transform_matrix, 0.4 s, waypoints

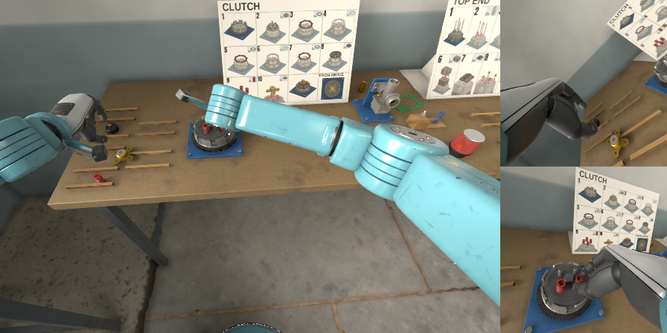R 642 46 876, 25 40 -88, 84 -54 0, 3, tips 16 35 124, 16 61 125, 7 45 63. L 578 302 940, 45 6 -89, -89 -6 -45, 22, tips 15 -21 124, 15 -72 125, 6 -43 73. Base. Camera 164 -5 1301, 61 -4 -79, -7 -100 0
right matrix: 0.471 0.845 0.255 0.642 0.746 -0.535 0.396 0.046 0.471 0.003 -0.882 0.876; gripper: 0.003; thumb: 0.016 0.035 0.124; index: 0.016 0.061 0.125; middle: 0.007 0.045 0.063
left matrix: 0.079 -0.889 0.451 0.578 -0.997 -0.059 0.056 0.302 -0.023 -0.454 -0.891 0.940; gripper: 0.022; thumb: 0.015 -0.021 0.124; index: 0.015 -0.072 0.125; middle: 0.006 -0.043 0.073
base: 0.000 0.000 0.000

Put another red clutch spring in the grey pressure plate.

right matrix: 0.473 0.845 0.250 0.642 0.744 -0.535 0.400 0.046 0.472 -0.003 -0.882 0.866; gripper: 0.000; thumb: 0.017 0.045 0.121; index: 0.017 0.052 0.122
left matrix: 0.089 -0.889 0.448 0.579 -0.996 -0.070 0.058 0.303 -0.020 -0.452 -0.892 0.940; index: 0.015 -0.072 0.126
